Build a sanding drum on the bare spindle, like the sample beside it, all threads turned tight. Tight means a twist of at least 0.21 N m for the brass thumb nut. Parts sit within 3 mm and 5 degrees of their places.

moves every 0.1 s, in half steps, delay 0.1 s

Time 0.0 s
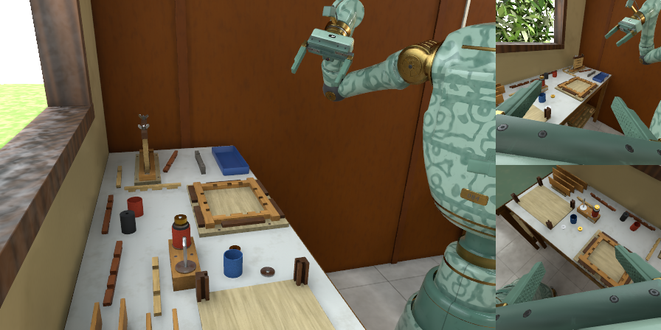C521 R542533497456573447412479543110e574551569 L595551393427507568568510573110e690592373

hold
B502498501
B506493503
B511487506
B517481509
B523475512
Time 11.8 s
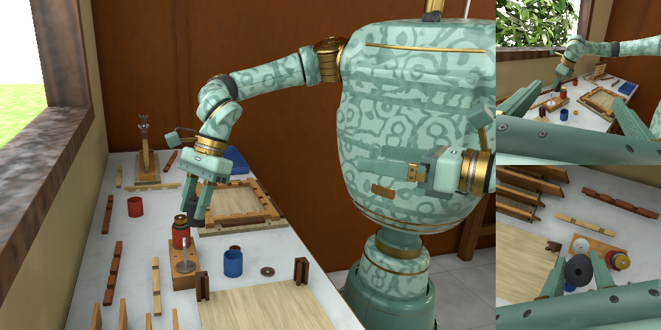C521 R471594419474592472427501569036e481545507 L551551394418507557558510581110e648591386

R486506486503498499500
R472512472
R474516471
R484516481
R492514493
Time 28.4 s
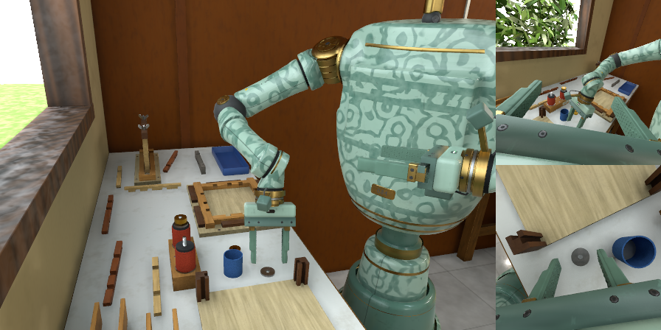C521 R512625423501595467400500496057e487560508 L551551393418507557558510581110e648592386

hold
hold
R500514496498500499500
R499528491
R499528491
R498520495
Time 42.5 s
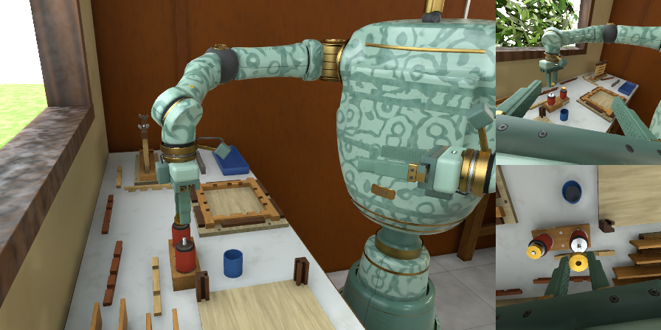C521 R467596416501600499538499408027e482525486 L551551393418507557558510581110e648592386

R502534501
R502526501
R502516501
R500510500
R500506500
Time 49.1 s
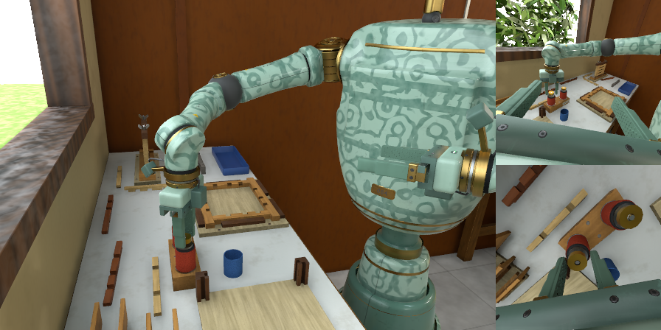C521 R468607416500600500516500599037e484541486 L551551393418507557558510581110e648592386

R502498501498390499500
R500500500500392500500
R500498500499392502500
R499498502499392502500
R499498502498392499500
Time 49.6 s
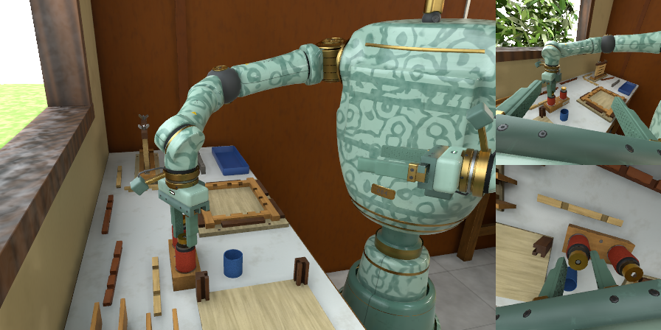C521 R468607416500600500423500564037e483537485 L551551393418507557558510581110e648592386

R502500501500392500500
R500500500500392500500
R500498500500392500500
R502498501500392500500
R502498501500392500500
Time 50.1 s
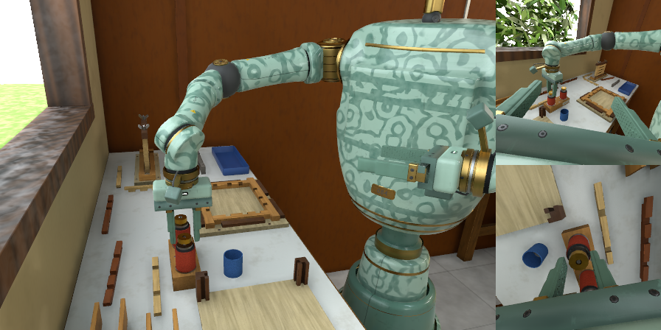C521 R468607416500600499405500468037e483533485 L551551393418507557558510581110e648592386

R500500500500392500500
R500500500498392499500
R502500501498390499500
R501498503500392500500
R500498500500392500500
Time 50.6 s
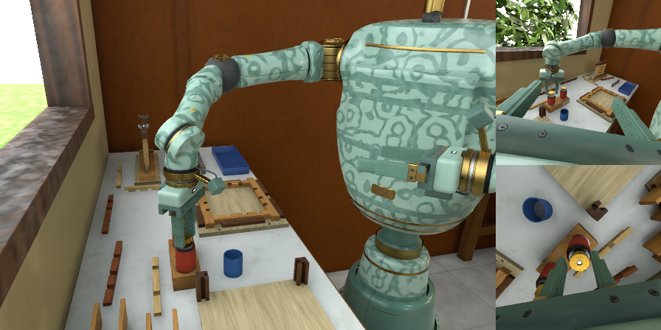C521 R468607416500600499479499402037e483530484 L551551393418507557558510581110e648592386

R500498500500400500500
R502500501500436500500
hold
hold
R500498500500500500500
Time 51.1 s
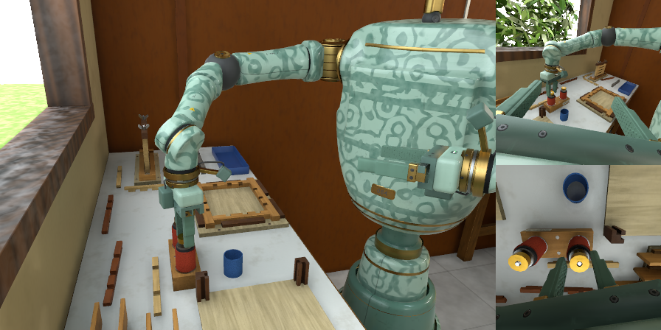C521 R468607416500600499547499412037e483529483 L551551394418507557558510581110e648592386

hold
hold
R500498500500500500463
hold
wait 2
R501500503500508500500
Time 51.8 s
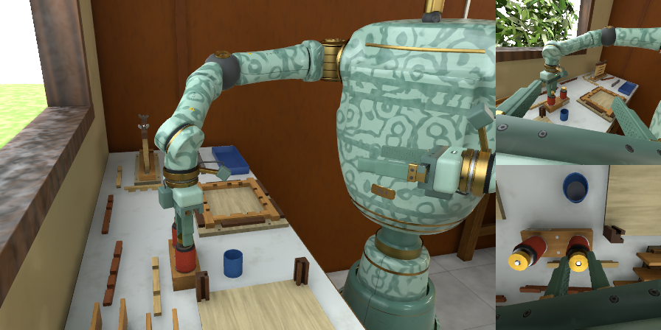C521 R468607416500600499547499412027e483529483 L551551393418507557558510581110e648592386

R500500500500546500500
R500500500500588500500
R500500500500604500500
R499500502500608500500
R499500502500610500500e500516506
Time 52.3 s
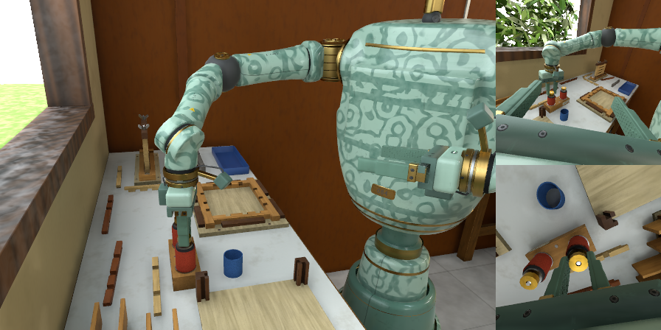C521 R468607416500600499495499400027e483530483 L551551393418507557558510581110e648592386

R499500502502610501500
R499500502502608501500
R501500503502608501500
R501500503500608500500
R501500503500610500500
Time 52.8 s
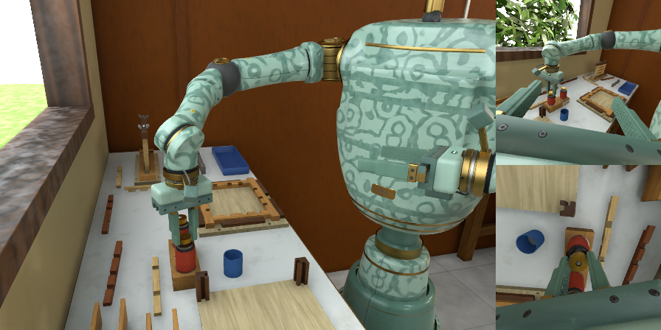C521 R468607415500600499411499454027e483533484 L551551393418507557558510581110e648591386

R501500503503610499500
R501500503503608499500
R503500503501608498500
R503500503501608498500
R503500503503608499500
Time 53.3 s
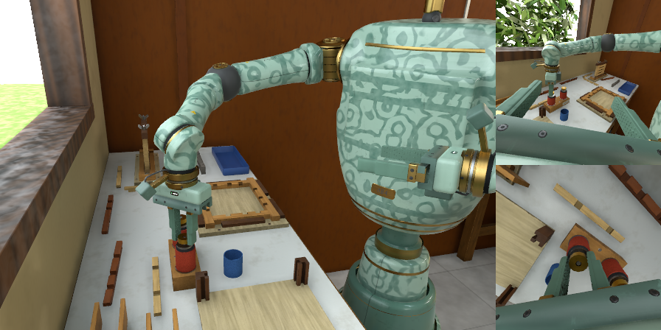C521 R467607416500600499415501552027e483536485 L551551393418507557558510581110e648591386

R504500501503608499500
R504500501501608498500
R504500501501608498500
R504500501501608498500e504522501
R504500500501608498500
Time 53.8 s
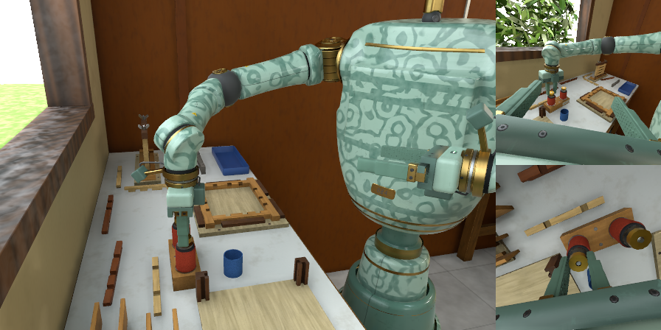C521 R467607416500600499501501600027e484540486 L551551394418507557558510581110e648591386

R504500500501610498500
R504500500501608498500
R504500500501608498500
R504500500500608500500
R503500499500608500500
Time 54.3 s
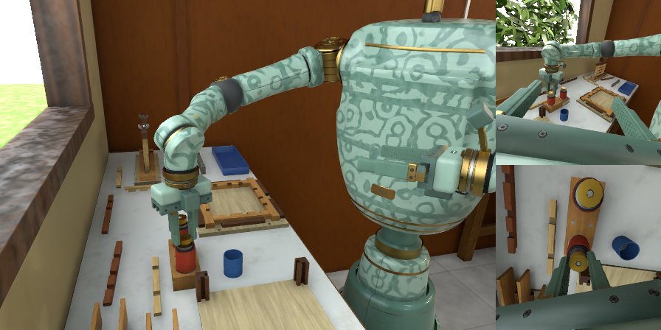C521 R467607416500600499586501550027e485545486 L551551394418507557558510581110e648592386

R503500499499608497500
R503500499499608497500
R503500499500600500500
R503500499500562500500
hold
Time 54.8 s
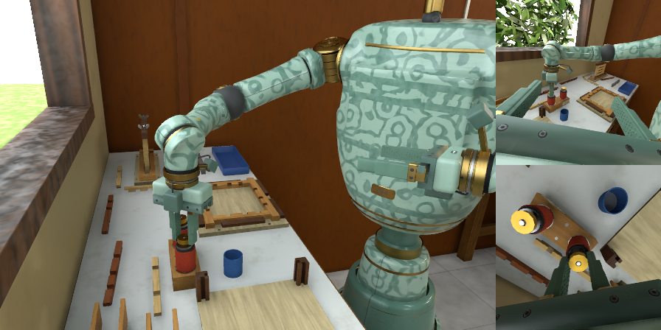C521 R467607416499600500589500454027e487549486 L551551394418507557558510581110e648592386

R501500498499504497500
hold
hold
R501500498498498499510
hold
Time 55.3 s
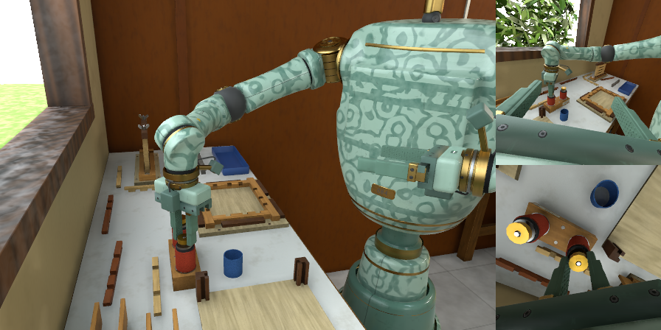C521 R467607416500600500584500445027e487550486 L551551394418507557558510581110e648592386

hold
R502498501500500500500
R501498503500492500500
R500498500500454500500
R500498500500414500500
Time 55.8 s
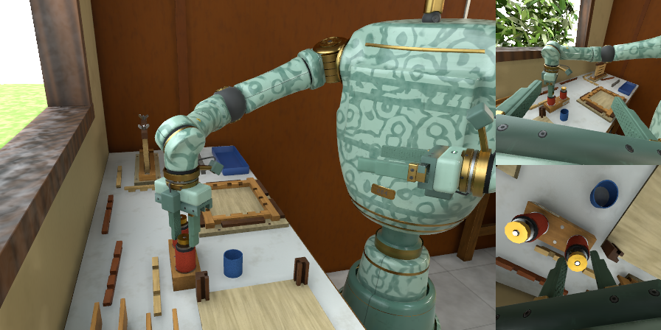C521 R468607416500600499585500448037e487550486 L551551393418507557558510581110e648592386

R500498500500396500500
R499500502500392500500
R501500503500392500500
R502498501499392502500
R502498501498392499500
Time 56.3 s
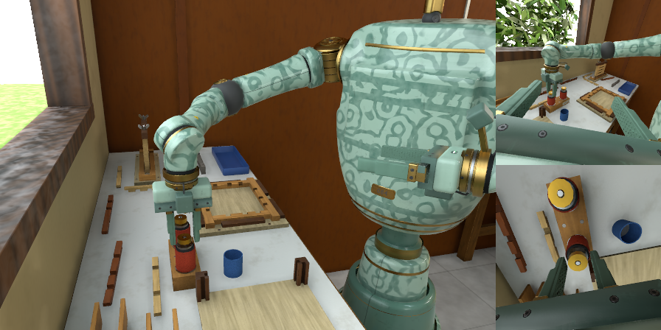C521 R468607416500600500593500537037e485545486 L551551393418507557558510581110e648592386

R500498500500392500500
R500500500500392500500
R500498500500392500500
R502498501498392499500
R502498501498392499500
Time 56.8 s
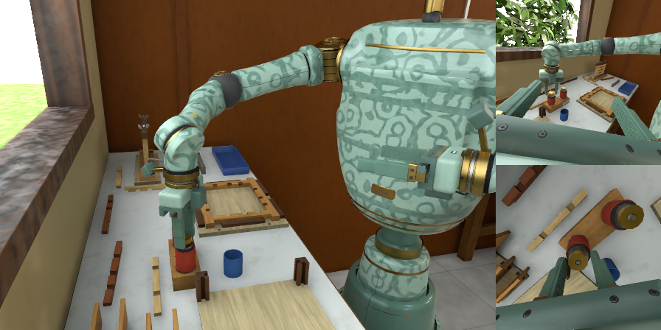C521 R468607416500600500516500599037e484540485 L551551393418507557558510581110e648592386

R499500502499392502500
R499500502499392502500
R500500500500392500500
R500498500500392500500
R502498501500392500500
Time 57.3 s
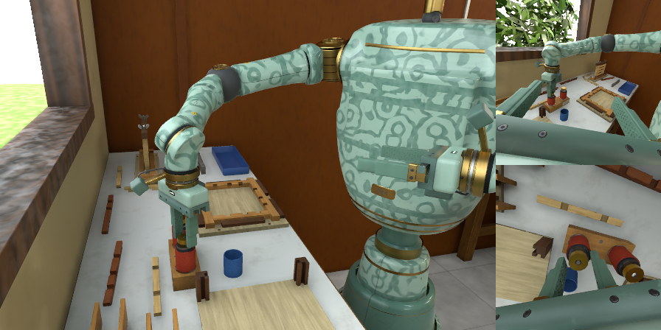C521 R468607416500600499424500565037e483536485 L551551394418507557558510581110e648592386

R502498501500394500500e500496500
R500500500498392499500
R499500502498392499500
R499498502500392500500
R502498501500392500500
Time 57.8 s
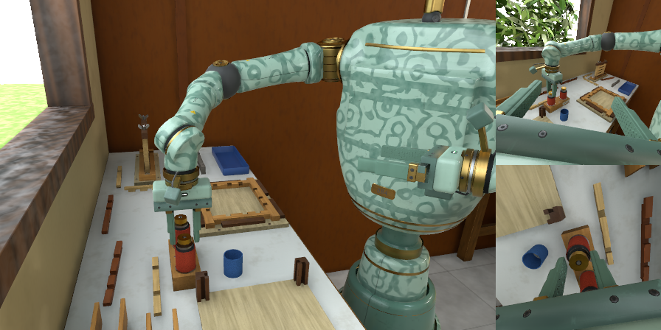C521 R468607416500600499405500468037e483534485 L551551393418507557558510581110e648592386

R503498499500392500500
R502500501500392500500
R499500502500392500500
R500498500500392500500
R500498500500392500500
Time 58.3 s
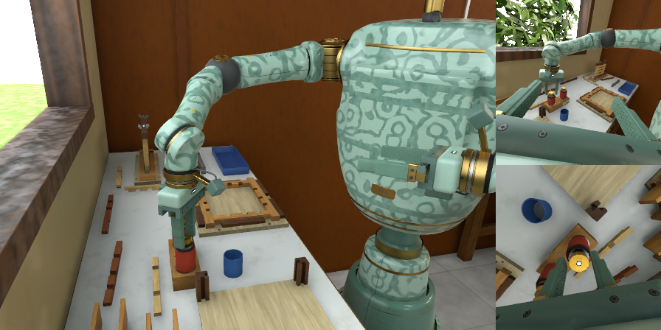C521 R468607416500600499478499403037e483531484 L551551393418507557558510581110e648592386

R500498500498398499500
R499500502498438499500
R499500502500478500500
hold
hold
